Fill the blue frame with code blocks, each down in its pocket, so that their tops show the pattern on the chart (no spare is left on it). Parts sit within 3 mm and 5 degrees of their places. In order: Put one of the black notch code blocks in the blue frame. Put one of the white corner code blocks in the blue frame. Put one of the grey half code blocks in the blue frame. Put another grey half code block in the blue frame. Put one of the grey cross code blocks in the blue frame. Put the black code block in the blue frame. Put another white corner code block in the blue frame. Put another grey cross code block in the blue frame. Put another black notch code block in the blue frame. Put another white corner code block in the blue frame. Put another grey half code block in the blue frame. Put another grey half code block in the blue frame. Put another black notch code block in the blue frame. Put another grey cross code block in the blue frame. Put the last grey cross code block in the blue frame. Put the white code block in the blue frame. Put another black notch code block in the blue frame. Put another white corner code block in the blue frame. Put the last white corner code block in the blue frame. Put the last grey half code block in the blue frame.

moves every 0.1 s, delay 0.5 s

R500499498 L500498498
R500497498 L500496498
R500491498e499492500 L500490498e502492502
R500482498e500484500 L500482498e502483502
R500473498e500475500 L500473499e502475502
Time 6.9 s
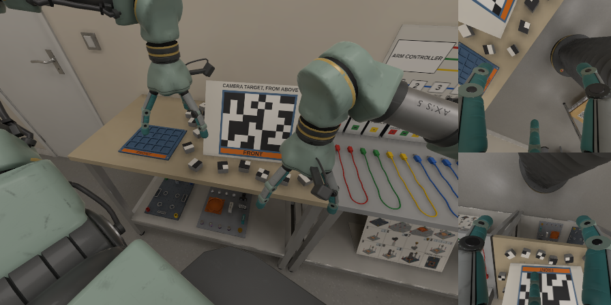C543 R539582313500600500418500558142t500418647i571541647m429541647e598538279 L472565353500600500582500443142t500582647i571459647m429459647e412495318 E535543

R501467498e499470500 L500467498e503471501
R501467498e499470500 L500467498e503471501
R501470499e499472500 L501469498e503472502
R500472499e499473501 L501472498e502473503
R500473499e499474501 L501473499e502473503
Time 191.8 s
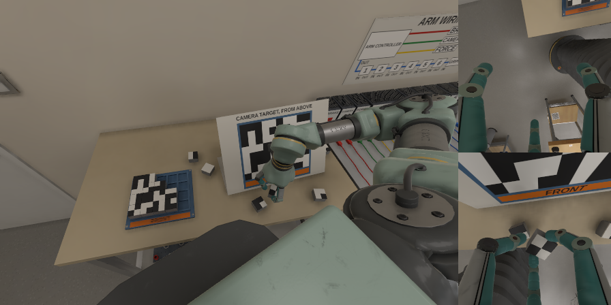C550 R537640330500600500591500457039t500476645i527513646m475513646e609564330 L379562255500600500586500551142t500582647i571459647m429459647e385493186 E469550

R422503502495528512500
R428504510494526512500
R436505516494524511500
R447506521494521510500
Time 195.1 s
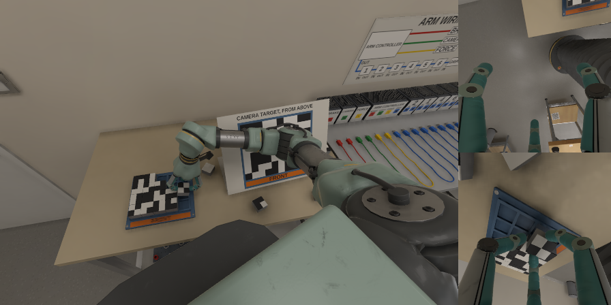C550 R463648341472596494517499402039t500476645i527513646m475513646e550596342 L379562255500600500586500551142t500582647i571459647m429459647e386493185 E469550

R502502500
hold
R502500500t500498500i496500499m504500499
Rt500494501i499501500m500502500
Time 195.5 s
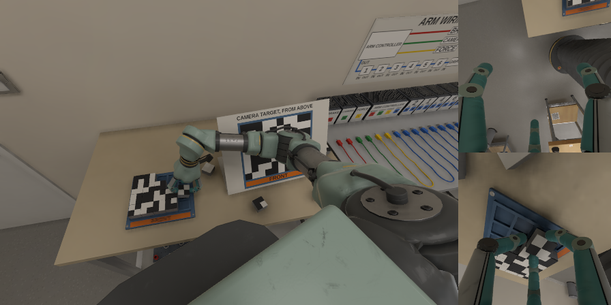C550 R463651340472596494517499402039t500476645i527513646m475513646e550598341 L379562255500600500586500551142t500582647i571459647m429459647e386493185 E469550

Rt500487501i506505500m493506500
R501498500t500488501i506506500m493506500
Ri506505500m493505500
Ri503502500m497502500
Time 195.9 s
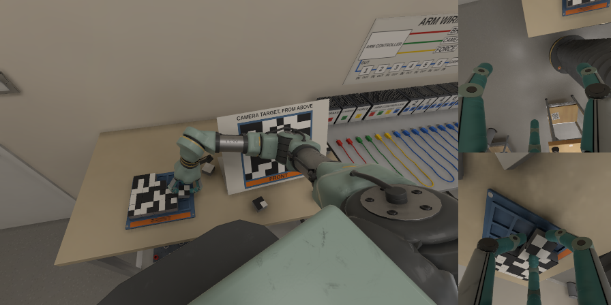C550 R463653341472596494517499402039t500476645i527513646m475513646e550599340 L379562255500600500586500551142t500582647i571459647m429459647e386493185 E469550

Ri501500500
hold
hold
R501495500
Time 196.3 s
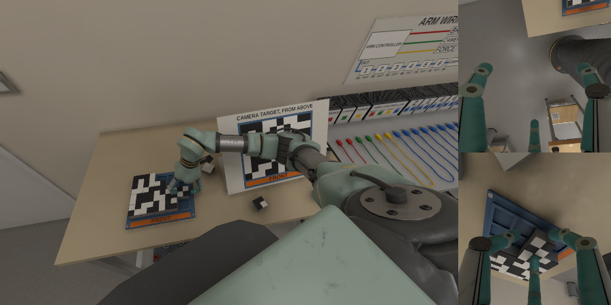C550 R463653341472596494517499402057t500464647i531518646m469518646e550599340 L379562255500600500586500551142t500582647i571459647m429459647e386493185 E469550

R501490499
R501485500
R502482499
R506482497501502498500
R511482493502505495500
R520483489503509491500e499480511
R530482486504512488500e501470516
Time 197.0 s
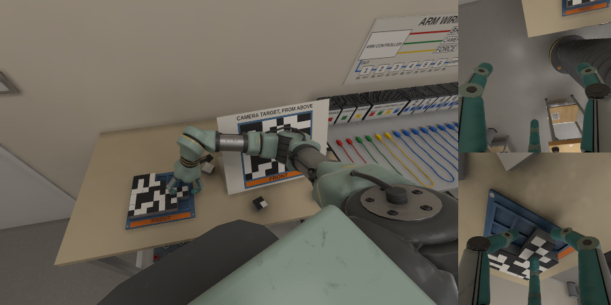C550 R463651341472596494517499402060t500462647i533519646m467519646e550598340 L379562255500600500586500551142t500582647i571459647m429459647e386493185 E469550

R545483485505516486500e510463518
R558484485506519485500e517461517
R567486489506520487500e528468511
R571487494505520489500
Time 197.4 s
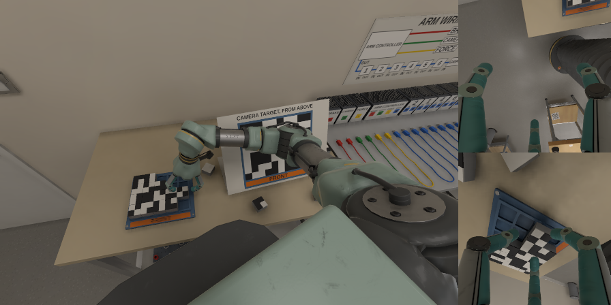C550 R464646340474596496515500401060t500462647i533519646m467519646e550595342 L379562255500600500586500551142t500582647i571459647m429459647e386493185 E469550

R574489498504519492500
R576491502503519494500
R579492505502518496500
R581493508502518497500
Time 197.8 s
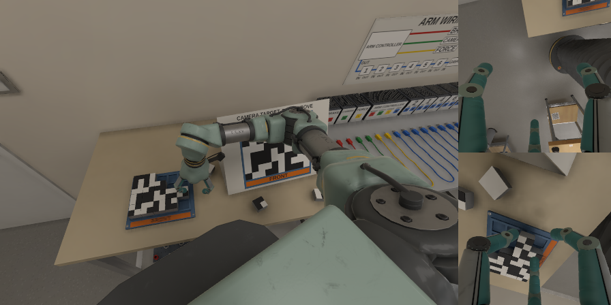C550 R478640335489599505498505400060t500462647i533519646m467519646e553584348 L379562255500600500586500551142t500582647i571459647m429459647e386493185 E469550

R582493511502517499500
R582494513501517500500
R582494516501516501500
R581495518500516502500
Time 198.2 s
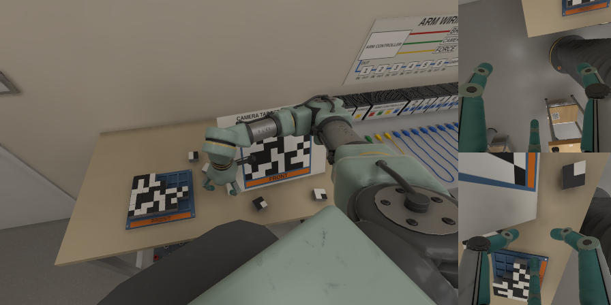C550 R503637334501599512475512404060t500462647i533519646m467519646e569577348 L379563255500600500586500551142t500582647i571459647m429459647e386493185 E469550

R581496519500516502500
R580497521500516503500
R580497522500516504500
R579497525499516504500
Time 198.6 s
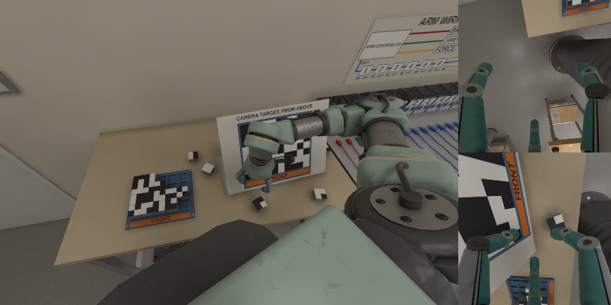C550 R531635338506599513456514411060t500462647i533519646m467519646e597570338 L379563255500600500586500551142t500582647i571459647m429459647e385493185 E469550

R578498527499517505500
R577500529499517505500e515477470
R576501532498517505500
R574502534498517505500
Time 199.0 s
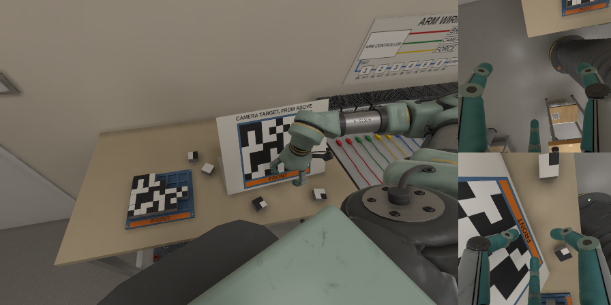C550 R559634344506599512439513422060t500462647i533519646m467519646e620554319 L379562255500600500586500551142t500582647i571459647m429459647e385493185 E469550

R567504535498517505500
R557506534498516504500
R546508535497515503500
R536510537497515502500
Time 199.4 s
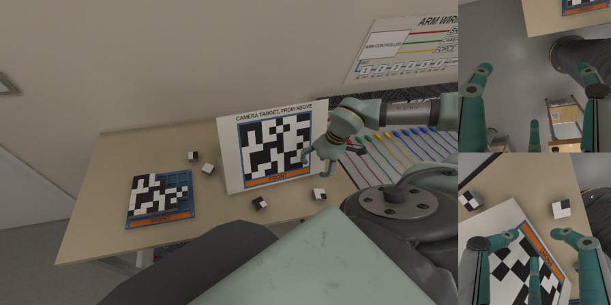C550 R586634354502600509424508435060t500462647i533519646m467519646e629541305 L379562255500600500586500551142t500582647i571459647m429459647e385493186 E469550

R524514542497516501500
R512519546497516499500
R499520543497514498500
R489519536498512497500
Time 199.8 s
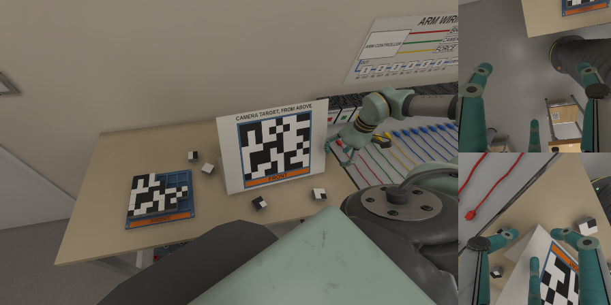C550 R610635366497600506412501452060t500462647i533519646m467519646e629541304 L379562255500600500586500551142t500582647i571459647m429459647e385493186 E469550

R486513525499508497500
R487508516500505497500
R492504508
R495502504500501498500
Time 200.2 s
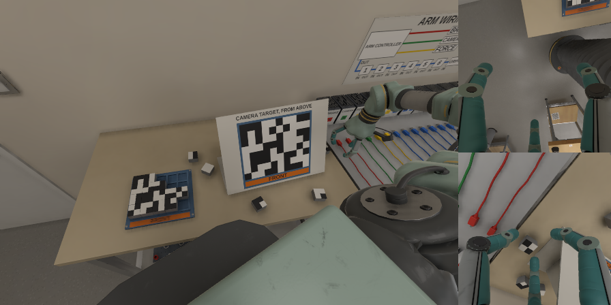C550 R620640380496600502405497469060t500462647i533519646m467519646e623551315 L379562255500600500586500551142t500582647i571459647m429459647e385493186 E469550

R497500502500501499500
hold
hold
hold
